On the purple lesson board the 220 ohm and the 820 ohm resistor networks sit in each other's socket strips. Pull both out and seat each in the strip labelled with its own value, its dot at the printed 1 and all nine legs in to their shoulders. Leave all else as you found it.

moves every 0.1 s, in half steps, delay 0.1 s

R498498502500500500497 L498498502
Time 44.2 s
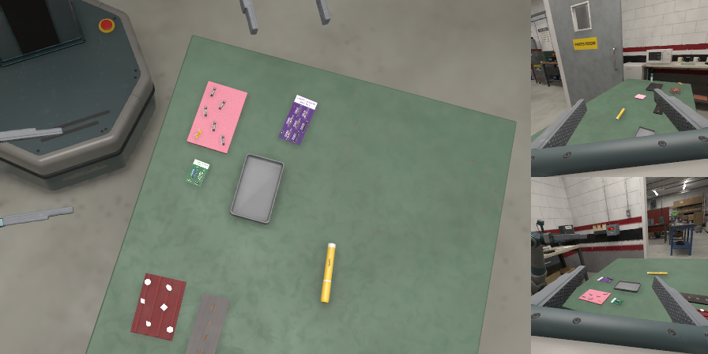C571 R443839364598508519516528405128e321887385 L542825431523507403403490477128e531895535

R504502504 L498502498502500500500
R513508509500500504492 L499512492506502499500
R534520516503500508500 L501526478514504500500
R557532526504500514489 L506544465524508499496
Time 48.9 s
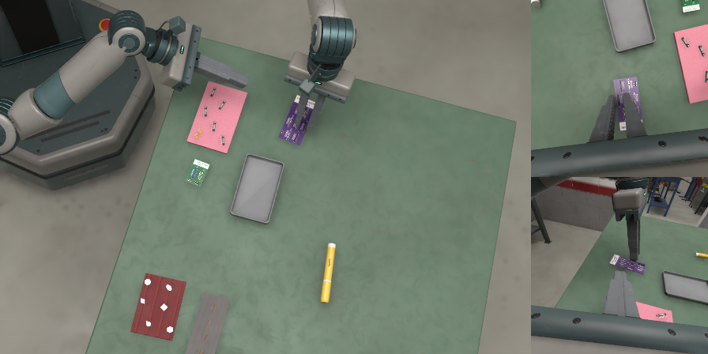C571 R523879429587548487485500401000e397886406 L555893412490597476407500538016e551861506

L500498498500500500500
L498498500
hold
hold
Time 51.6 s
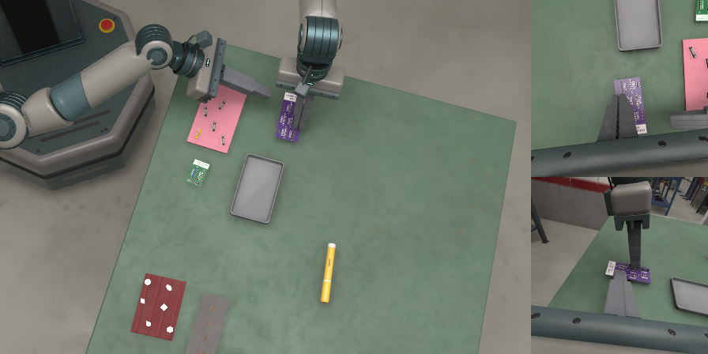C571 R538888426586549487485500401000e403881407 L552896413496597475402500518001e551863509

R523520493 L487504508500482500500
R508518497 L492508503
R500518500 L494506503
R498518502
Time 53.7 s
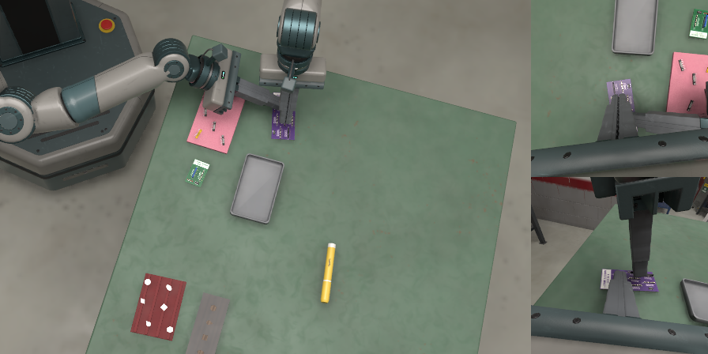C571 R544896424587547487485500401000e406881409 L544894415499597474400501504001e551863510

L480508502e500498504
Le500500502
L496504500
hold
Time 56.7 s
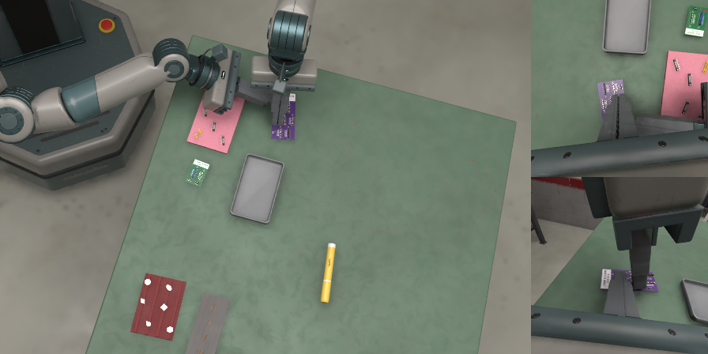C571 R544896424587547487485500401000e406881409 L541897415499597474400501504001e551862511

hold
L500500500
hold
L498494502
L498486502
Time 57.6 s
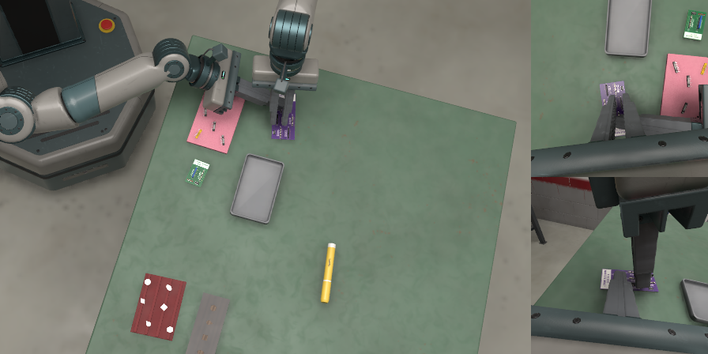C571 R544896424587547487485500401000e406881409 L542895414499597474400500504013e551861510

L530498460
L523508471
L512514484
L503518494
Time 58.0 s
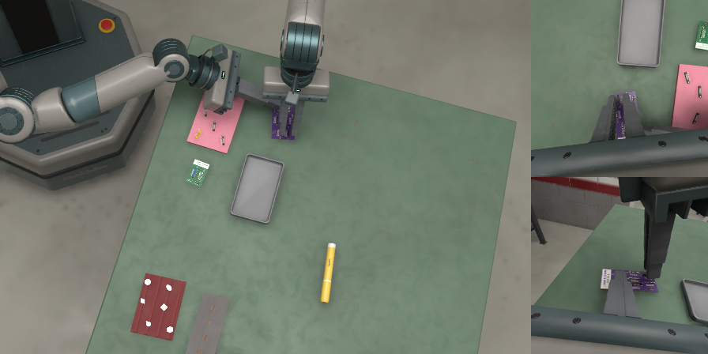C571 R544896424587547487485500401000e406881409 L547895408499597474400500504013e550862504

L500514498
L500508500
hold
hold
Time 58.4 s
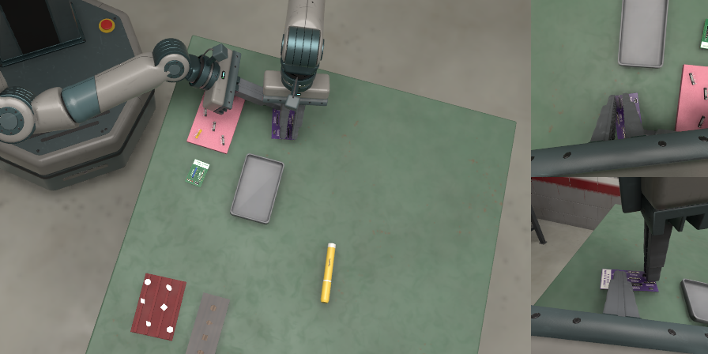C571 R544896424587547487485500401000e406881409 L547897407499597474400500504013e550863504

L500500502500500500487
hold
L498498500
hold
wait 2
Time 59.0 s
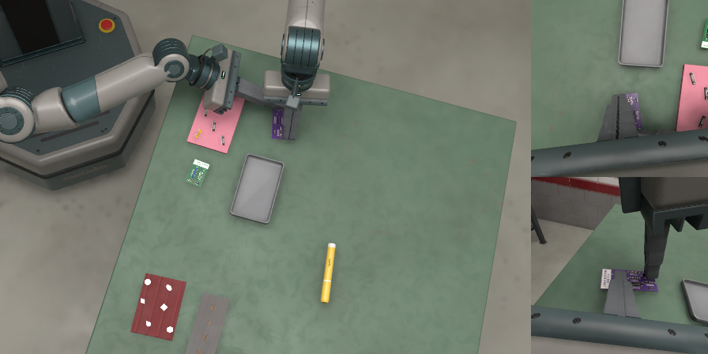C571 R544896424587547487485500401000e406881409 L547897407499597474400500504001e550863504

L498494500
R500516500 L498490500
L498484502
L500478504
L504484514
L509488525
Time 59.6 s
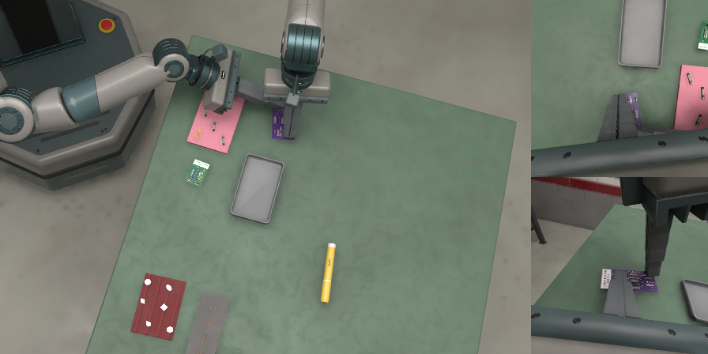C571 R544896424587547487485500401000e406881409 L547895408499597474400501504001e550862504

L510494537
L511498539
L509506529
L504510518
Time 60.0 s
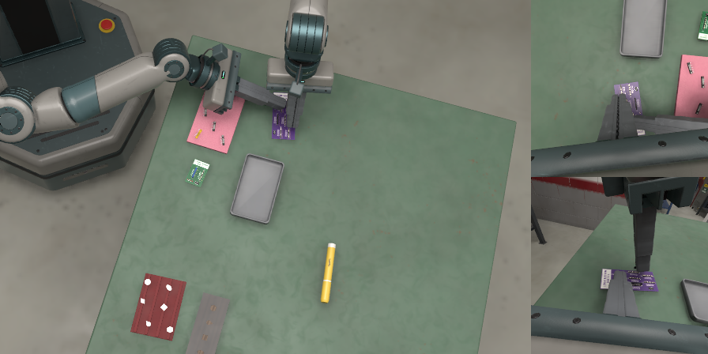C571 R544896424587547487485500401000e406881409 L549894413499597474400501504001e551860509

hold
hold
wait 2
L500502500
L500504500
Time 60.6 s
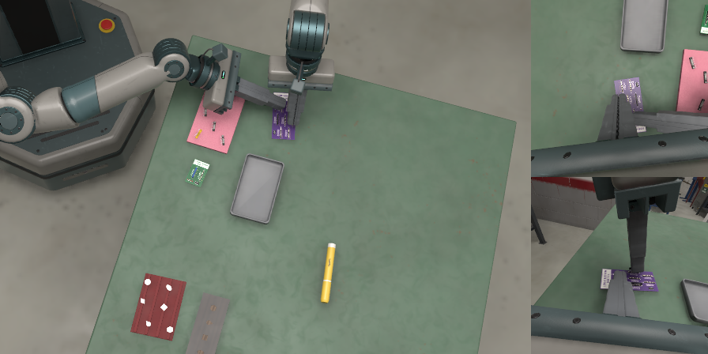C571 R544896424587547487485500401000e406881409 L550896415499597474400500504001e552860512

L498506500500498502500
L498506500
L498506500
L500506500
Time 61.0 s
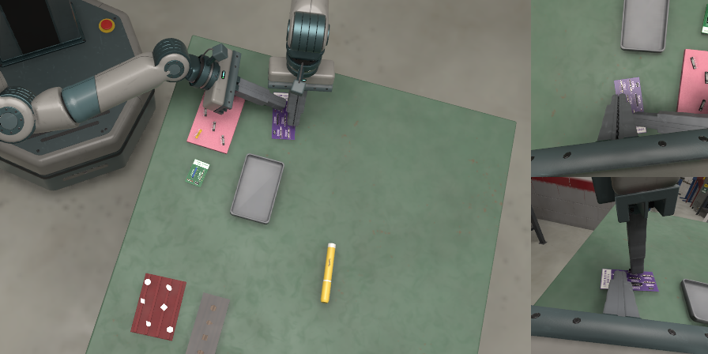C571 R544896424587547487485500401000e406881409 L550897415499597474400500504001e552860512

hold
hold
L500508500
L500514500
L500520500
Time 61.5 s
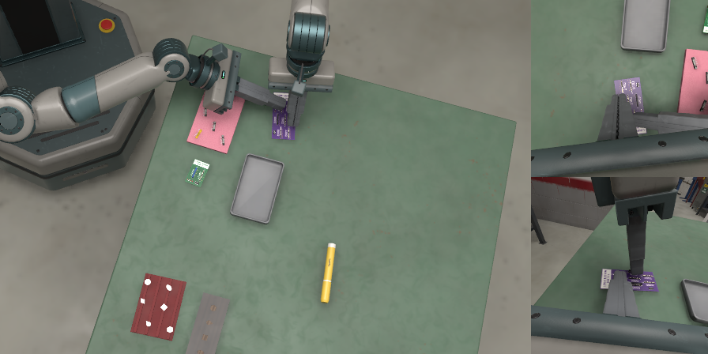C571 R544896424587547487485500401000e406881409 L550897415499597474400500504001e552860512

L500524500
L500526500
L500522500
L500514500
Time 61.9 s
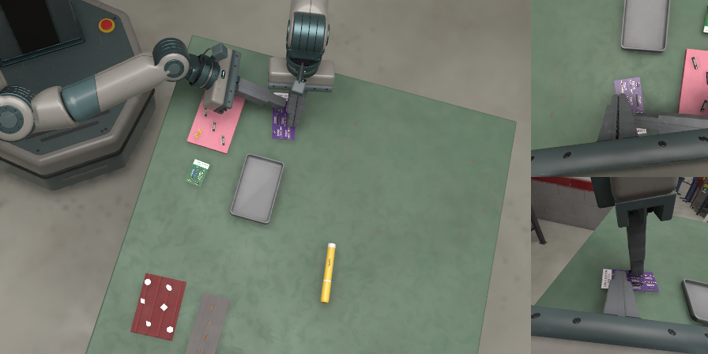C571 R544896424587547487485500401000e406881409 L550897415499596473400500504001e552861512

L500506500
L500504500
hold
hold
L500500500
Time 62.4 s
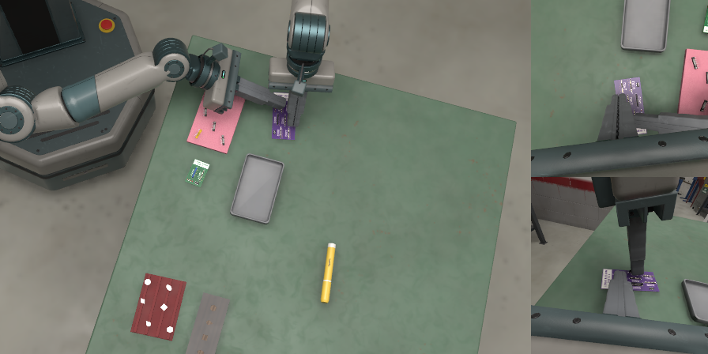C571 R544896424587547487485500401000e406881409 L550897415498596474400499504001e552861512

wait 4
L500500500500500498512
hold
hold
hold
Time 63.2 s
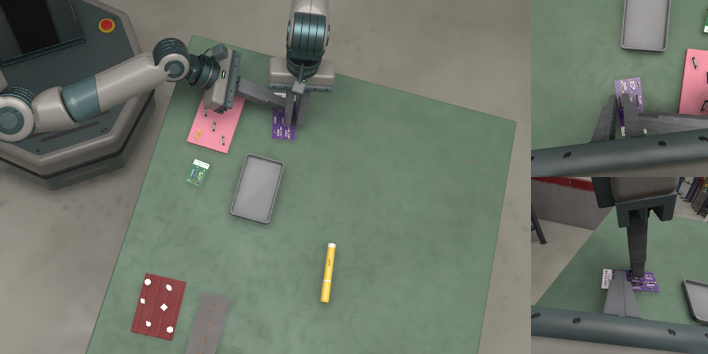C571 R544896424587547487485500401000e406881409 L550898414499596474400500504013e552860512

L498494502
L498488502
L494482501
L488478501
L474482501
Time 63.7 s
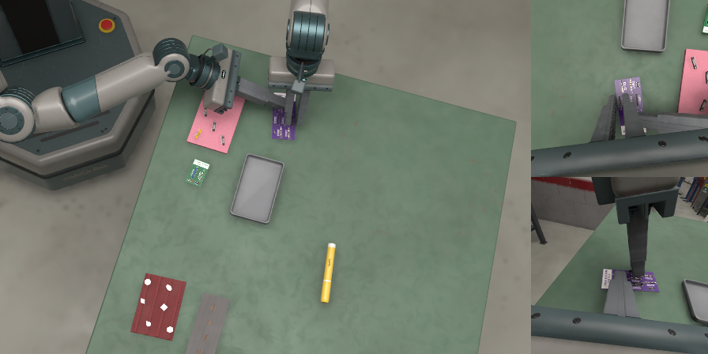C571 R544896424587547487485500401000e406881409 L550896415499596474400500504013e552860512

L458490503
L456500501
L464508500
L480514500
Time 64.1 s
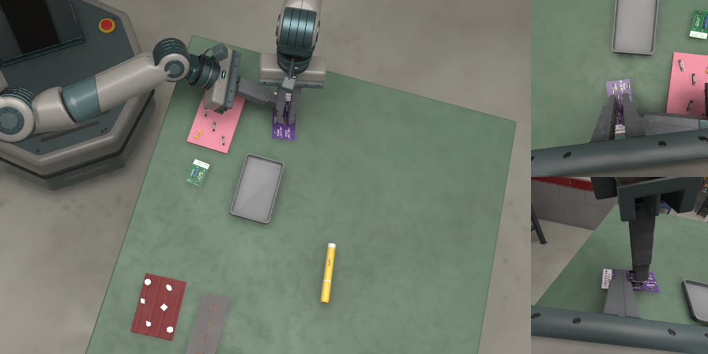C571 R545896424587547487485500401000e406881409 L544894415499596474400500504013e552860511

L490516501
L496514500
hold
hold
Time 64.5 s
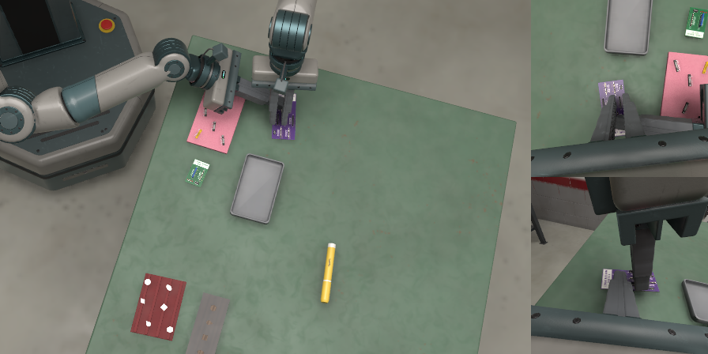C571 R545896424587547487485500401000e406881409 L542897415499596474400500504013e551861511

hold
L498498502500500500487
hold
hold
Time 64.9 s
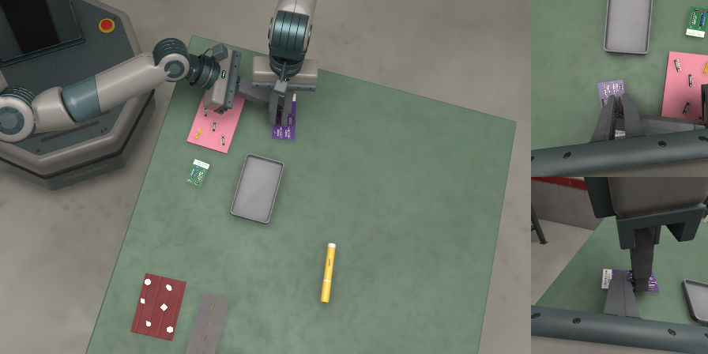C571 R545896424587547487485500401000e406881409 L541897415499596474400500504002e551861511

L500500500
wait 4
L500494500
L500490500
L500484500
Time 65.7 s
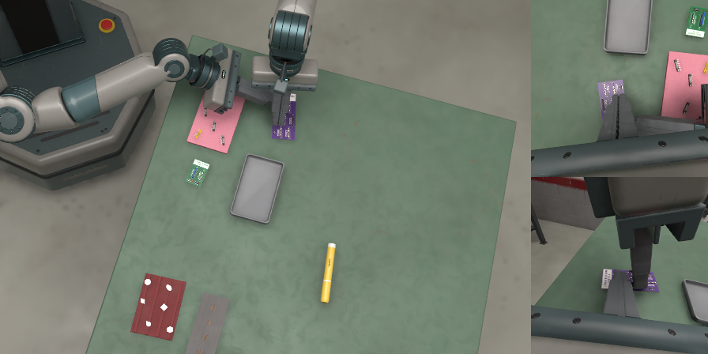C571 R545896424587547487485500401000e406881409 L541897415499596474400500504001e551861511

L502482498
L510484485
L521490471
L528496463
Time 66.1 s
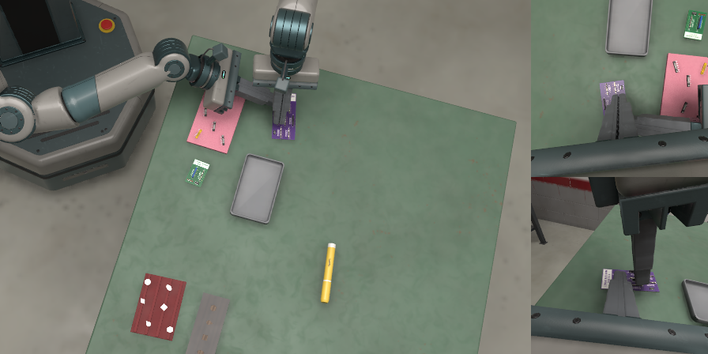C571 R545896424587547487485500401000e406881409 L542894414499596474400500504001e551861510

L528500463
L521506473
L512508484
hold
